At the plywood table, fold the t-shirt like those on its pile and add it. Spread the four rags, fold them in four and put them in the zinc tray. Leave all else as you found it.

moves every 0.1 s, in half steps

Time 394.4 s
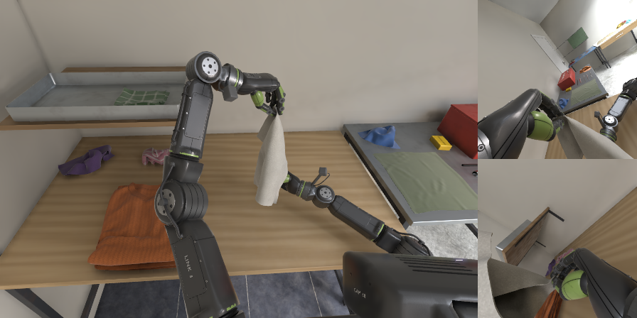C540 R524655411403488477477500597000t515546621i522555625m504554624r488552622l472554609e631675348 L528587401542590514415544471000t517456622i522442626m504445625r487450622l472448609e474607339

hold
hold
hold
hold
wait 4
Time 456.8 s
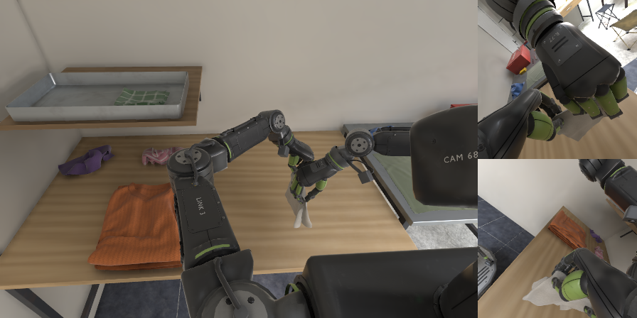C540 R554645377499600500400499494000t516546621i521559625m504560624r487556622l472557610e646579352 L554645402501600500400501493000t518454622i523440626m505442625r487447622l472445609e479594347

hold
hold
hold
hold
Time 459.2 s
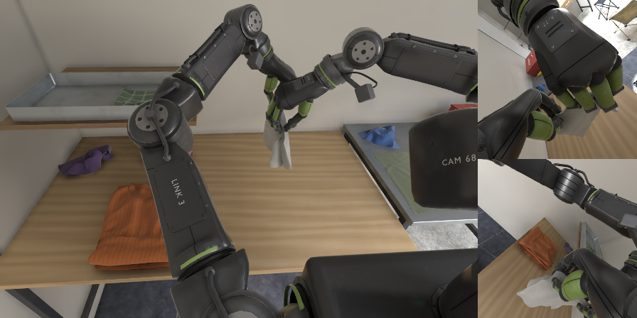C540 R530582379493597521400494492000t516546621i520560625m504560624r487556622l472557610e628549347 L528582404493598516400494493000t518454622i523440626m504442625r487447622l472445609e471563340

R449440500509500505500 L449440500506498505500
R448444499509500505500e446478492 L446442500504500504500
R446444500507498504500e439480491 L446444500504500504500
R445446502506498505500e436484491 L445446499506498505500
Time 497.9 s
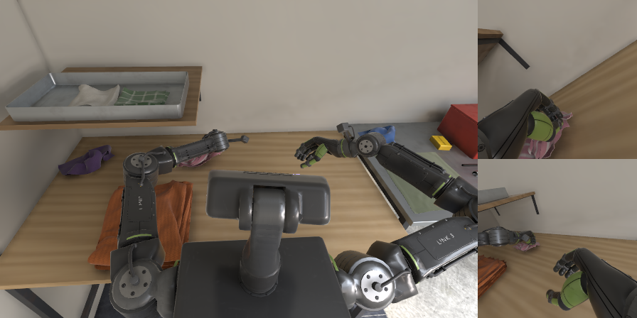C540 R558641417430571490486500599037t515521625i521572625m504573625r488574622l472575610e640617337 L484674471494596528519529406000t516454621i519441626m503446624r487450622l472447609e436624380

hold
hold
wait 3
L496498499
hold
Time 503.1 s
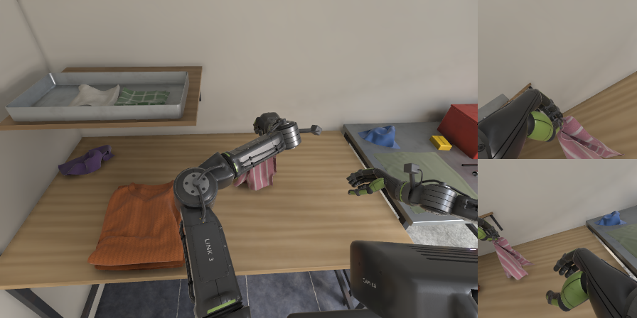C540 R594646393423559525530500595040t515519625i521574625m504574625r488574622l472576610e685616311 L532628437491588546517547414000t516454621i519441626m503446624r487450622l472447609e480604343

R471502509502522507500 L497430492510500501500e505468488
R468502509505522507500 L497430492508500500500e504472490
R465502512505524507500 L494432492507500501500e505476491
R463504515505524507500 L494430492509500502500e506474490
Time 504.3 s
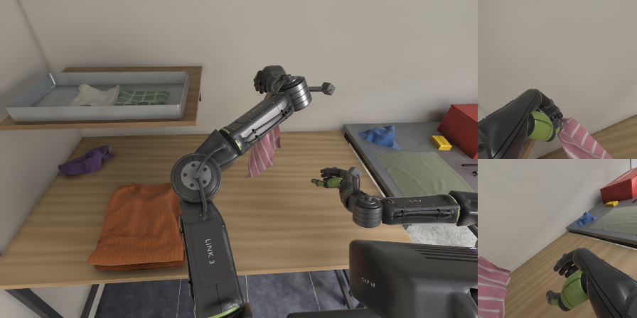C540 R572648404438544565572500570040t515519625i521574625m504574625r488574622l472576610e657621345 L529588434488579560516561422000t516454621i519441626m503446624r487450622l472447609e484588336

R496498499500502500500e493502505 L498490496
hold
hold
hold
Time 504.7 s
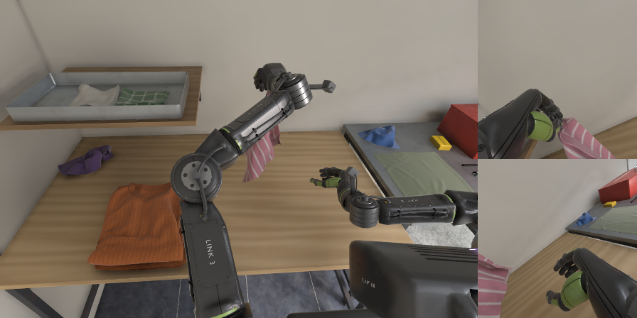C540 R571648404438544565572500569040t515519625i521574625m504574625r488574622l472576610e656621346 L529586434488579561516562423000t516454621i519441626m503446624r487450622l472447609e484588336

hold
hold
hold
hold
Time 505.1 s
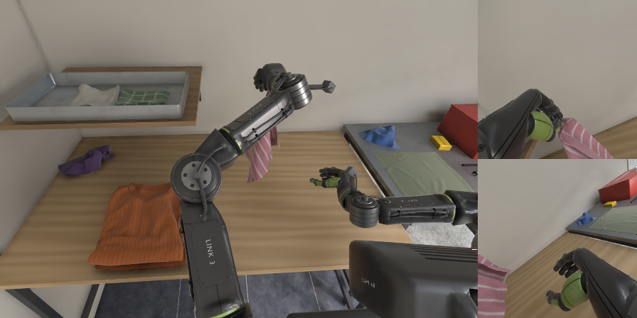C540 R571648404438544565572500569040t515519625i521574625m504574625r488574622l472576610e656621345 L529587434488579561516562423000t516454621i519441626m503446624r487450622l472447609e484588336

hold
hold
hold
hold
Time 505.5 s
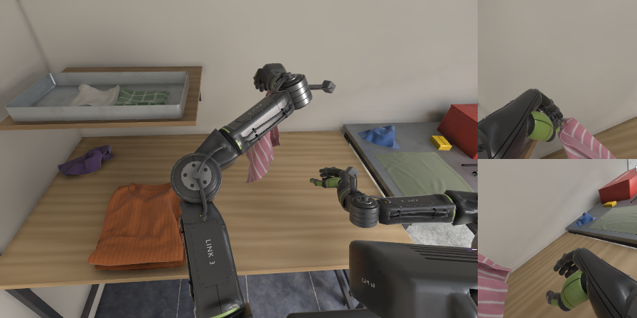C540 R571648404438544565572500569040t515519625i521574625m504574625r488574622l472576610e656621345 L529587434488579561516562423000t516454621i519441626m503446624r487450622l472447609e484588336

hold
hold
hold
hold
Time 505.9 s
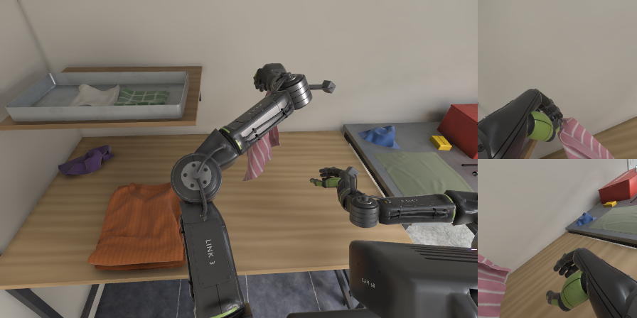C540 R571648404438544565572500569040t515519625i521574625m504574625r488574622l472576610e656621345 L529587434488579561516562423000t516454621i519441626m503446624r487450622l472447609e484588336

hold
hold
hold
hold
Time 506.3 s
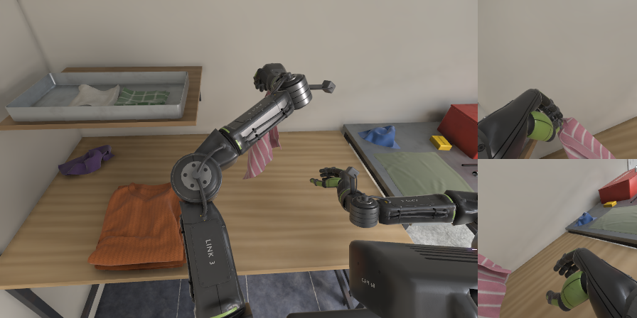C540 R571648404438544565572500569040t515519625i521574625m504574625r488574622l472576610e656621345 L529587434488579561516562423000t516454621i519441626m503446624r487450622l472447609e484588336

hold
hold
hold
hold
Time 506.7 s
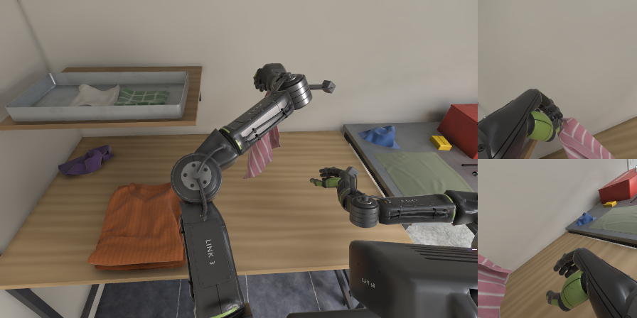C540 R571648404438544565572500569040t515519625i521574625m504574625r488574622l472576610e656621345 L529587434488579561516562423000t516454621i519441626m503446624r487450622l472447609e484588336

hold
hold
hold
hold
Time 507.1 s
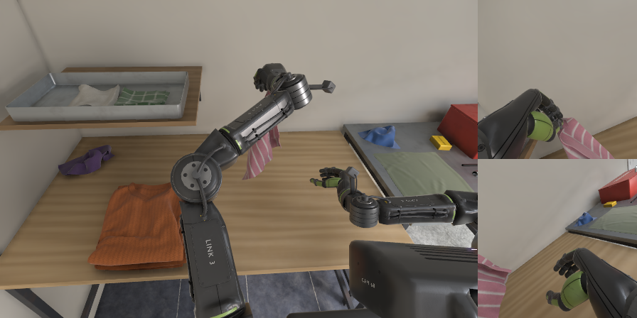C540 R571648404438544565572500569040t515519625i521574625m504574625r488574622l472576610e656621345 L529587434488579561516562423000t516454621i519441626m503446624r487450622l472447609e484588336

hold
hold
hold
hold
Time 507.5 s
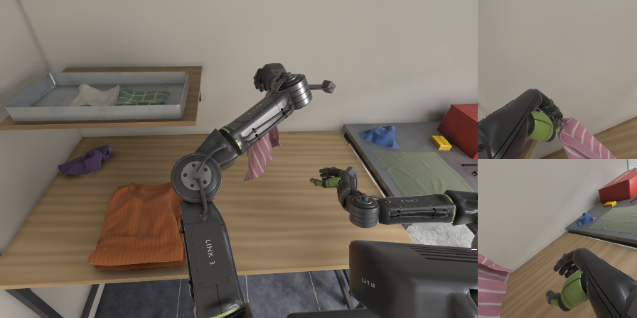C540 R571648404438544565572500569040t515519625i521574625m504574625r488574622l472576610e656621345 L529587434488579561516562423000t516454621i519441626m503446624r487450622l472447609e484588336

hold
hold
hold
hold
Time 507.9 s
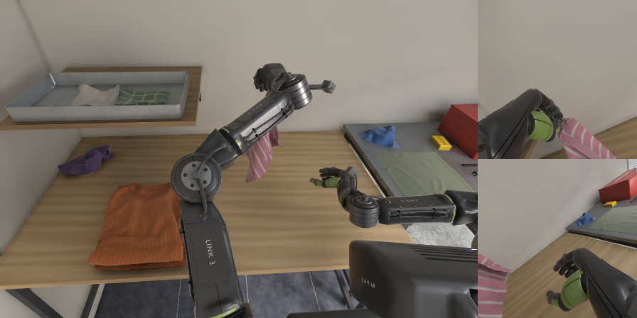C540 R571648404438544565572500569040t515519625i521574625m504574625r488574622l472576610e656621345 L529587434488579561516562423000t516454621i519441626m503446624r487450622l472447609e484588336

hold
hold
hold
hold
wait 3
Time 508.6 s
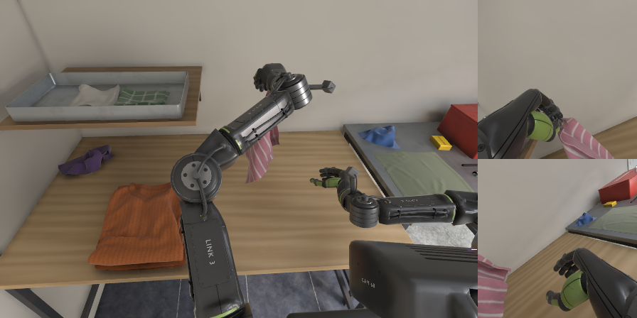C540 R571648404438544565572500569040t515519625i521574625m504574625r488574622l472576610e656621345 L529587434488579561516562423000t516454621i519441626m503446624r487450622l472447609e484588336

R503498497501498501500 L498496496500504500500
R507498498501494501500e516518491 L498496493500510500500
R511498499500492500500e526524486 L498498493499514499500
R513498501501488501500t500501500i500499500e531522480 L497498492499518499500
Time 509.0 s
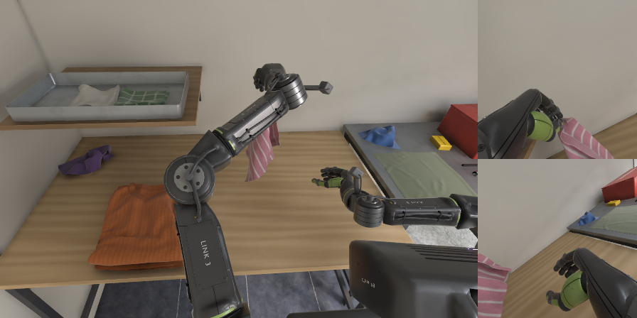C540 R573648404435543562569500572040t515519625i521574625m504574625r488574622l472576610e659624344 L529586433493579561510561421000t516454621i519441626m503446624r487450622l472447609e481589335

R513498501501486501500e531518477 L497498492500522500500
R513500501501488501500e527520479 L498498490499524501500
R510498501501488501500e530520478 L498498490497522500500
R509498502501486501500m500499500r500499500l500499500e527518479 L495496490499522499500
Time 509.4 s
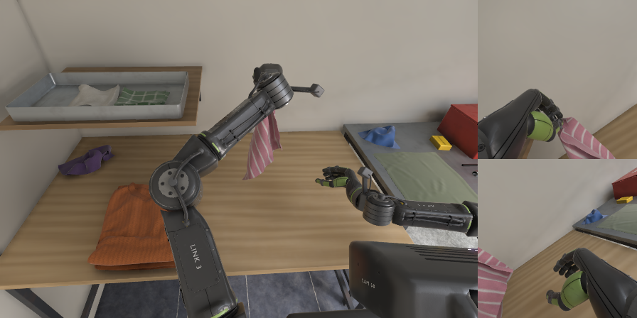C540 R575648405429542556562500579039t515520625i521573625m504574625r488574622l472576610e666628339 L529586432503580560496560420000t516454621i519441626m503446624r487450622l472447609e475591334

R509498502503486503500 L497498492500522500500
R509498502503488503500t500502500i500499500m500500501 L497498492500522500500
R507498504500488503500t500501500m500499500 L498500490499522499500
R506498505500486503500 L497498489499522499500
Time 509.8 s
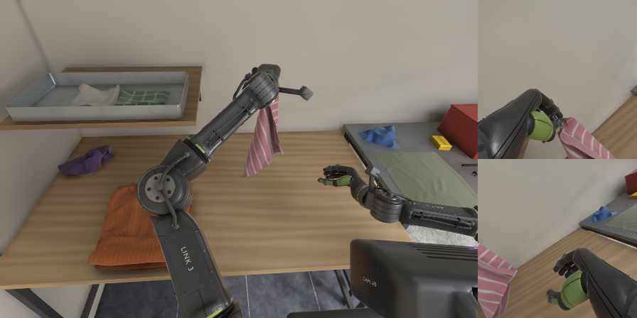C540 R577648406423540549554500584037t515521625i521573625m504573625r488574622l472575610e671630335 L529587430513580558483560422000t516454621i519441626m503446624r487450622l472447609e469593333

R504498504501486501500 L495498490500520500500
R503498503501486501500r500499500 L498496490500522500500
R502498504503486503500 L498498490500522500500
R500498506502486504500 L497498489499522501500
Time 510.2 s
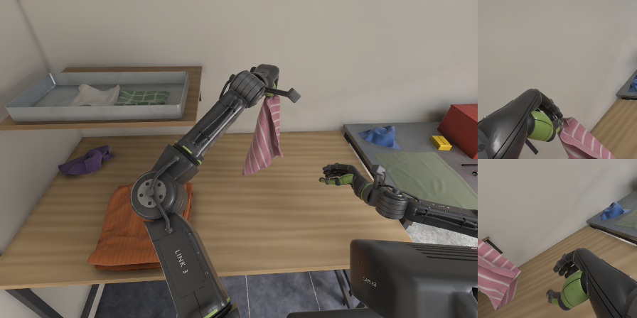C540 R577648407417538541544500590036t515521625i521572625m504572625r488573622l472575610e673630331 L529587428522580555470559425000t516454621i519441626m503446624r487450622l472447609e465597333

R500498506500486503500 L497498489497522500500
R500498506500486503500i500499500l500499500 L498498490499520499500
R498500506503486503500 L498498490500520500500
R496500507502486504500t500502500 L498498490500522500500
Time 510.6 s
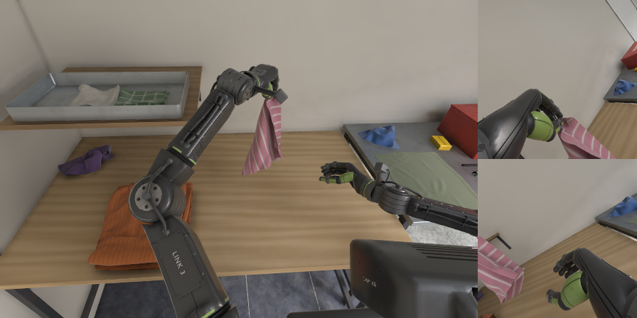C540 R577648408412536532534500594036t515521625i521572625m504572625r488573622l472575610e675631330 L529587427530581551459559430000t516454621i519441626m503446624r487450622l472447609e464600334

R494500510500486503500t500501500m500499500 L499498489497522500500
R492498512500486503500t500502500i500499500m500499500r500499500l500499500 L499498489497522500500
R489498512502484504500t500500499 L501498487500522500500
R488498513502484504500t500500499 L501498487500522500500
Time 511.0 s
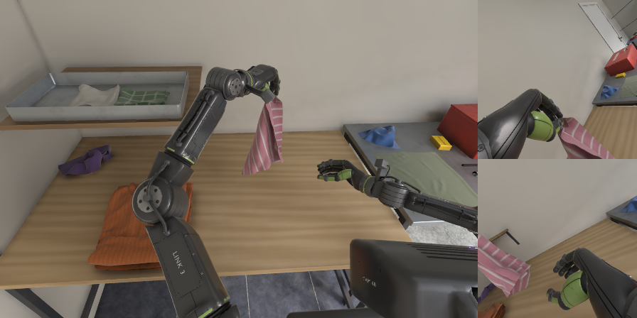C540 R575648411408533522523500597033t515523624i521571625m504571625r488572622l472574610e674630331 L530586424538581544448558438000t516454621i519441626m503446624r487450622l472447609e464603336

R485498514502486504500t500499500 L499498489499522501500
R485498514502486504500 L499498489499520501500
R484500515500484506500t500504500i500498500m500499500 L501498487499520501500
R483498517500484506500t500499500i501500500m500501500r500499500l500499500 L502498486499522501500
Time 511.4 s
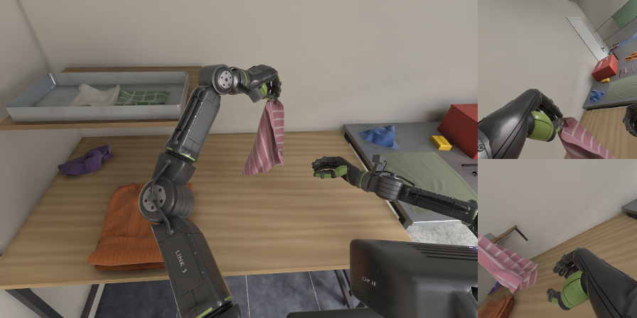C540 R572648414405530511512500599032t515524624i521570625m504571625r488572622l472574610e671628334 L530586422543582537437557446000t516454621i519441626m503446624r487450622l472447609e466605338

R480500517500486506500t500504500i500498500m500499500 L503498487499522501500
R480498517500486506500t500499500i500501500 L502498489500520500500
R482498514502488504500m500499500 L502498489500518500500
R486496509501492501500 L501498490500512500500
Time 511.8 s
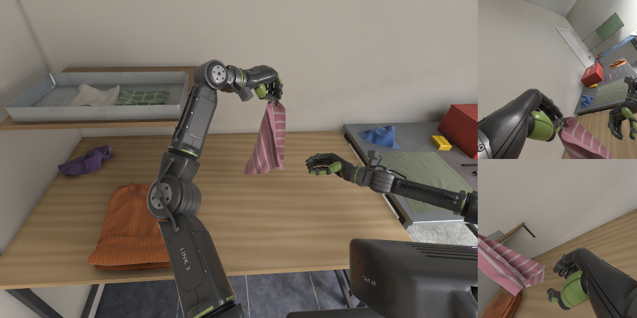C540 R568648418404526502502500600032t515523624i521570625m504570625r488571622l472573610e666623339 L531587420548583530430556456000t517454621i519441626m504446624r487450622l472447609e470606340

R492498503500496500500 L501498493500506500500
hold
R500498497 L498496496
hold
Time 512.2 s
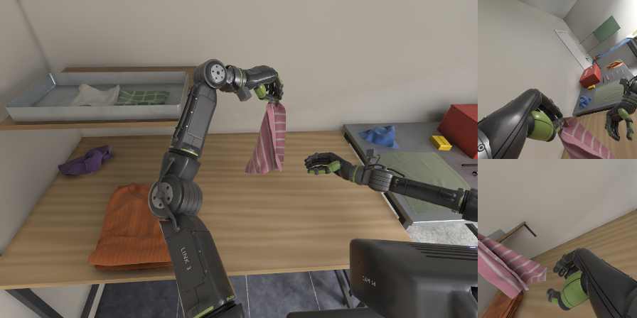C540 R567648418404526501501500600033t515523624i521571625m504570625r488571622l472573610e664622340 L531586419548583530430556457000t517454621i519441626m504446624r487450622l472447609e471606340

hold
hold
L500498497
hold
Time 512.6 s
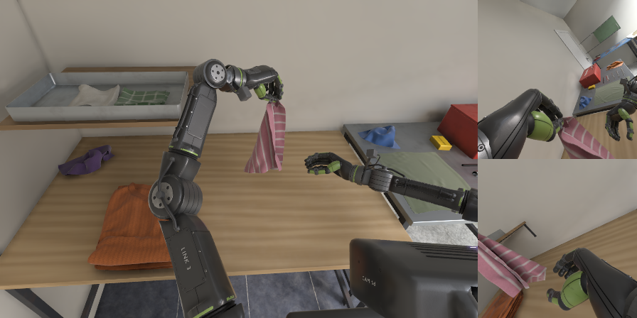C540 R567648418404526501501500600033t515523624i521571625m504570625r488571622l472573610e664622340 L531586419548583530430556457000t517454621i519441626m504446624r487450622l472447609e471606340

hold
hold
hold
L500498497
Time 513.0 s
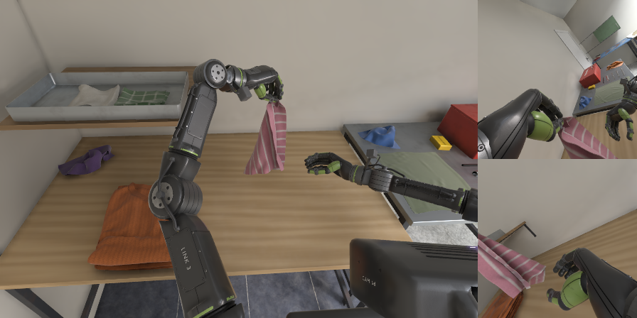C540 R567648418404526501501500600033t515523624i521571625m504570625r488571622l472573610e664622340 L531586419548583530430556457000t517454621i519441626m504446624r487450622l472447609e471606340

hold
hold
hold
hold
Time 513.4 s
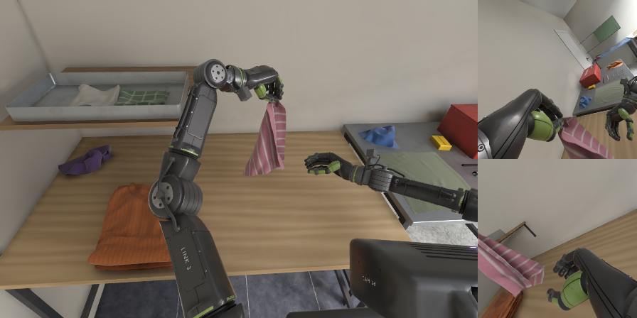C540 R567648418404526501501500600033t515523624i521571625m504570625r488571622l472573610e664622340 L531586419548583530430556457000t517454621i519441626m504446624r487450622l472447609e471606340

hold
hold
hold
hold
